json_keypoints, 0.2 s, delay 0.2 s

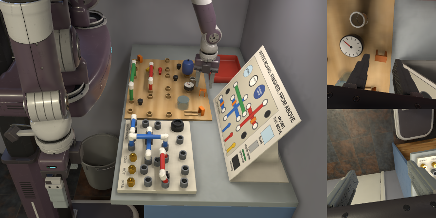R 94 -381 247, 0 0 -100, 0 100 0, 94. L 494 263 71, 0 0 -100, 98 -19 0, 45. Base. Camera 278 -832 828, 4 77 -63, 100 -2 4
{"right": {"points": [94.7, -380.8, 366.9, 94.4, -437.7, 246.9, 94.4, -323.7, 247.0]}, "left": {"points": [494.1, 262.3, 190.7, 525.2, 256.3, 70.5, 461.8, 268.8, 70.9]}, "base": [0.0, 0.0, 0.000]}

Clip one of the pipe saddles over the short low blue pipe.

{"right": {"points": [94.5, -380.8, 366.9, 94.4, -437.8, 246.9, 94.4, -323.8, 246.9]}, "left": {"points": [493.4, 260.6, 166.0, 524.5, 254.5, 45.9, 461.2, 267.0, 46.2]}, "base": [0.1, -0.1, 0.000]}
